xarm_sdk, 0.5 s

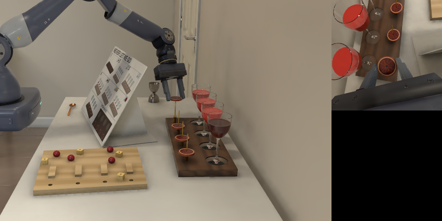R 665 75 944, 19 -46 -87, -93 -37 -1, 47. Base. Camera 500 -1331 1348, 9 95 -31, 100 -8 3
arm.set_servo_cartesian([664.9, 75.3, 944.0, -179.4, -29.7, -68.6])
arm.set_gripper_position(363)
base.move(0.0, 0.0, 0.0)

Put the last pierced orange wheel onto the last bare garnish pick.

arm.set_servo_cartesian([664.8, 75.2, 932.6, -179.4, -29.8, -68.6])
arm.set_gripper_position(295)
base.move(0.0, 0.1, 0.0)
